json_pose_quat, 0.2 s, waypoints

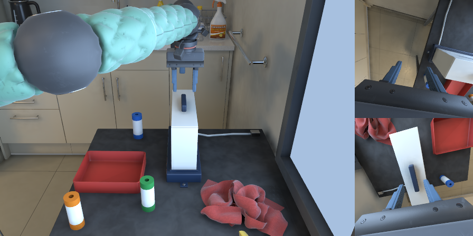R 849 195 1042, 0 0 -100, -100 9 0, 50. L 869 445 1022, -1 1 -100, -9 -100 -1, 62. Camera 743 -679 1416, 8 87 -48, 100 -9 0
{"right": {"position": [0.849, 0.195, 1.042], "rotation": [0.001, 0.674, -0.738, 0.000], "gripper": 0.050}, "left": {"position": [0.869, 0.445, 1.022], "rotation": [0.003, -0.999, 0.047, 0.003], "gripper": 0.062}}

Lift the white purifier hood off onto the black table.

{"left": {"position": [0.871, 0.444, 1.022], "rotation": [0.002, -0.999, 0.047, 0.001], "gripper": 0.059}}
